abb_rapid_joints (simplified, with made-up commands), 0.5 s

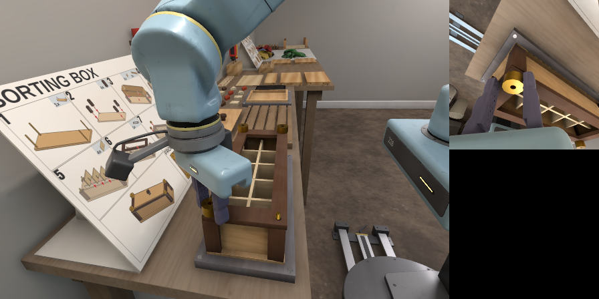R joints -54 52 -35 87 19 62 120, 544 320 82, -1 0 -100, 77 -64 -1, 32. Torso joints 528. Base. Camera 443 574 297, 23 -86 -46, -97 -22 -7
MoveAbsJ [-54.2,51.8,-35.2,87.3,18.6,61.8,120.5], v10, fine, tool0;
g_MoveTo 32.2;
Set_torso [528.3];
Set_base [0.0,0.0,0.0];

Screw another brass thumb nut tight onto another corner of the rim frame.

MoveAbsJ [-44.6,48.9,-17.1,84.6,2.4,57.6,70.6], v150, fine, tool0;
Set_base [0.1,0.0,0.0];
